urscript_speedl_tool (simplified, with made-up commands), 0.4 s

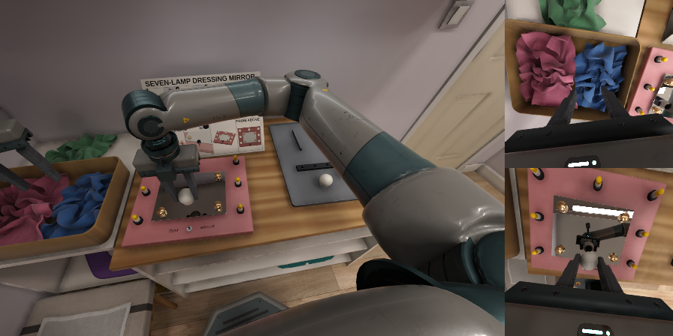R -184 460 295, 1 100 -1, 99 -1 13, 42. L -569 418 314, 0 100 0, 90 0 43, 60. Base. Head -19 49. Camera 573, 0 76 65, 100 0 0

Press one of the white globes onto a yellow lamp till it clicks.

right: speedl(in_tool([-0.024, -0.221, 0.008, 0.00, 0.00, 0.00]), a=5)
right: rq_move(191)
left: speedl(in_tool([0.000, 0.000, 0.000, 0.00, 0.00, 0.00]), a=5)
left: rq_move(136)
set_base([0.000, 0.000, 0.000])
set_head([0.00, 0.00])
